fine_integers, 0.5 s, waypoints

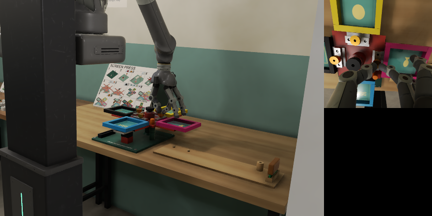R 536 42 940, 0 0 -100, 6 -100 0, 2, tips 0 -14 175, 30 95 176, 0 12 177, -30 95 176. Base. Camera -595 -775 1267, 79 57 -22, 59 -80 5
53639,4199,94042,31394,871,-34,248,0,-1414,17475,3034,9460,17577,0,1164,17750,-3034,9457,17629,0,0,0

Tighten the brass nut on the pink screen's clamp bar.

53553,4663,93828,27029,-16009,2,0,0,-762,17185,3034,9524,17575,0,-319,17086,-3034,9461,17624,6,2,4
